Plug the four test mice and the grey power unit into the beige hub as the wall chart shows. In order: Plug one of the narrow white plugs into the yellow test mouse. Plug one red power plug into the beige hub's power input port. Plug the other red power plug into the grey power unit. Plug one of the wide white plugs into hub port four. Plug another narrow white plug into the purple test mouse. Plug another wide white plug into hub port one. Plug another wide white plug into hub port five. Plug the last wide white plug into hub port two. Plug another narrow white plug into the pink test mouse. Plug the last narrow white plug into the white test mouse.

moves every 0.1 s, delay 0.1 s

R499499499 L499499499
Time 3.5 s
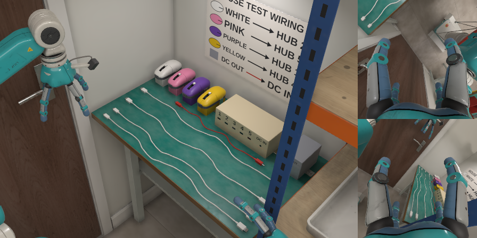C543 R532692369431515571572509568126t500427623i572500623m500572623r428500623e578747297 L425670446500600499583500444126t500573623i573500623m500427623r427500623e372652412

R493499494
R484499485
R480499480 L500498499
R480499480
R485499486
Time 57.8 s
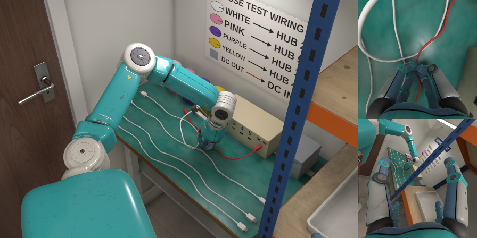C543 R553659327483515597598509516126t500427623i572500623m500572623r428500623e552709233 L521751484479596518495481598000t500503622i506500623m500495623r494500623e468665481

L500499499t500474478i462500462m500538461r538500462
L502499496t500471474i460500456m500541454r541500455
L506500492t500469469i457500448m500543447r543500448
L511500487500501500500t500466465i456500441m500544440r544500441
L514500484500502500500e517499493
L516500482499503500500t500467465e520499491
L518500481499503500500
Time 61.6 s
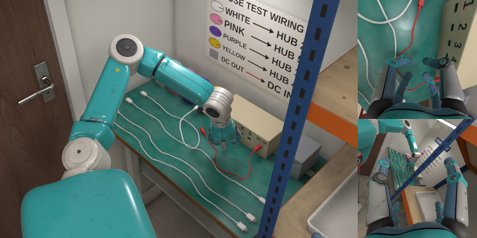C543 R553659327483515597598509516126t500427623i572500623m500572623r428500623e552709233 L534736475517596522505477597035t500523623i524500623m500475623r475500623e461659481

L489499528503503517500e510501498
L490503525502503518500e517502496
L488509524502503517500
L487514523502502516500
L488518519501501511500
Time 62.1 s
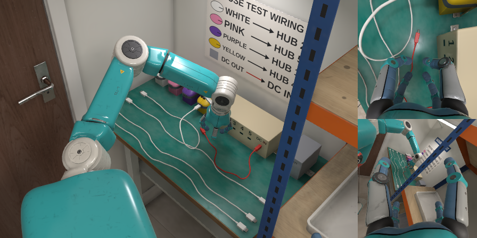C543 R553659327483515597598509515126t500427623i572500623m500572623r428500623e552709233 L527738489490596526519477595034t500524623i524500623m500476623r475500623e464659481

L491518513500501505500
L495510506
L498502501
hold
hold
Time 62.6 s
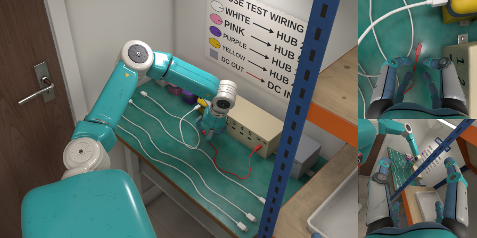C543 R553659327483515597598509515126t500427623i572500623m500572623r428500623e552709233 L524744494483595526521478595034t500524623i524500623m500476623r475500623e467663481

L497502504499503500500
L494505508498506499500
L493508511497508498500
L493510511497510498500
L494511509498508498500
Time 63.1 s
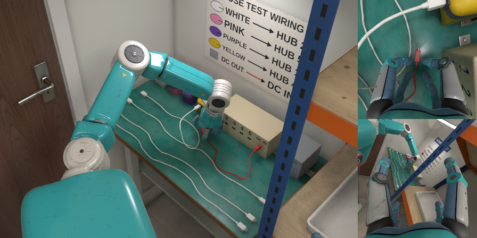C543 R553659327483515597598509516126t500427623i572500623m500572623r428500623e552709233 L522747497487596524530481593034t500524623i524500623m500476623r475500623e464664482

L496509506499505499500
L497505503
hold
hold
L498501500500501500500t500497501i496500500m500503501r503500501
Lt500496501i495500500m500504501r504500501
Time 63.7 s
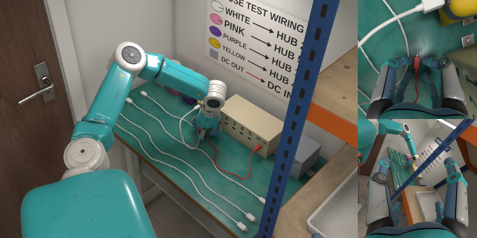C543 R553659327483515598598509516126t500427623i572500623m500572623r428500623e552709233 L521750499490597523536482591034t500524623i524500623m500476623r476500623e462666484

L498501500500502500500t500495500i495500500r504500500
L498501501500502501500t500494500i495500500m500505500r506500500
L498502501t500494500i495500500m500505500r506500500
Lt500495500i494500500m500505500r505500500
Lt500494500i494500500m500505500r505500500
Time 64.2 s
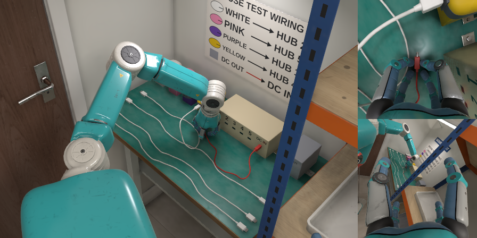C543 R553659327483515597598509516126t500427623i572500623m500572623r428500623e552709233 L520750499490597523539482590020t500516624i517500623m500482623r483500623e461666484

Lt500499499i499500499m500505500r505500500
L499501500500500500500t500500499i500500499m500505500r505500500
Lm500505500r505500500
L499501500m500499500r505500500
Lt500491496i487500494m500511494r511500494
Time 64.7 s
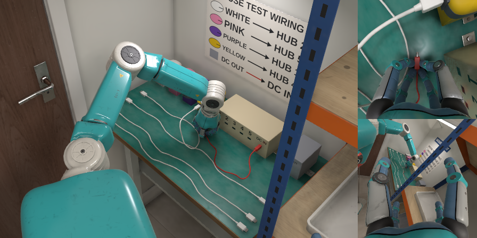C543 R553659327483515598598509516126t500427623i572500623m500572623r428500623e552709233 L520750499491597523539482590013t500515624i516500624m500488623r489500624e461666484

Lt500476485i467500477m500531476r531500475
L498501500t500467471i456500455m500542454r541500452
L498501500t500466467i456500448m500541448r541500446
Lt500468470m500540450r540500449
Lt500468470
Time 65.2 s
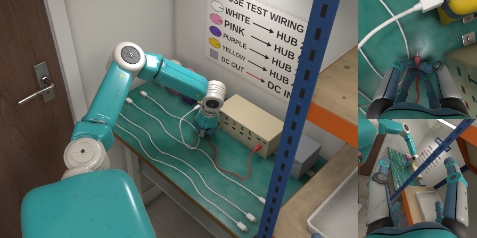C543 R553659327483515598598509516126t500427623i572500623m500572623r428500623e552709233 L520751499491597523539482590004t500510621i514500623m500492621r493500621e461666484

hold
L499500500500500500500
L499493500500501499500
L499484498500502498500
L499474494501505494500t500471476i459500458m500537459r537500458
L499470491502508490500t500475481i463500467m500533468r533500467
L499472489502511488500t500476482m500533469r533500468
L500476486502512488500
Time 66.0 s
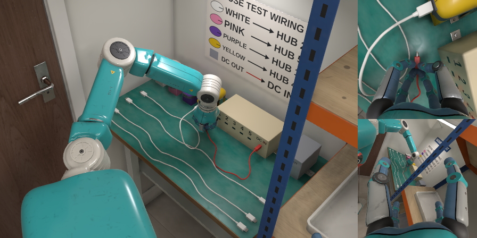C543 R553659327483515597598509516126t500427623i572500623m500572623r428500623e552709233 L520742497501597525544477587004t500510621i514500623m500492621r493500621e453663484

L503480481503513489500e477493499
L507482475503515490500
L512485468502516493500
L515488462502517496500
L519492457502518499500
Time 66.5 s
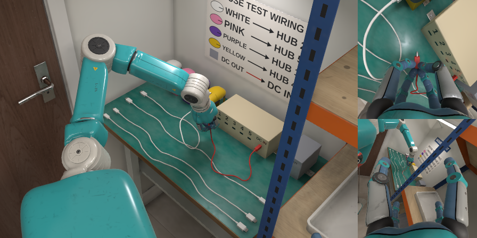C543 R553659327483515597598509516126t500427623i572500623m500572623r428500623e552709233 L524731486526593526560464572004t500510621i514500623m500492621r493500621e442660484

L521495455501518500500
L524497455501518501500e532492494
L527499457501518501500e537491491
L530500459502517500500
L532502462502517500500
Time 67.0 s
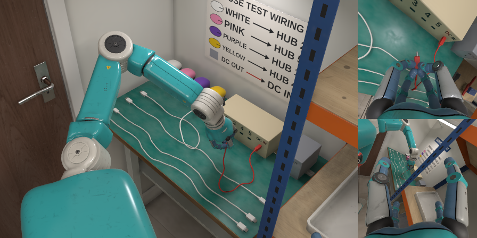C543 R553659327483515597598509515126t500427623i572500623m500572623r428500623e552709233 L537729462534592518580462546004t500510621i514500623m500492621r493500621e457656481

L535504466503518501500
L536506469504517502500
L535509472506516503500e544502478
L533512477508514505500
L530513483510512507500
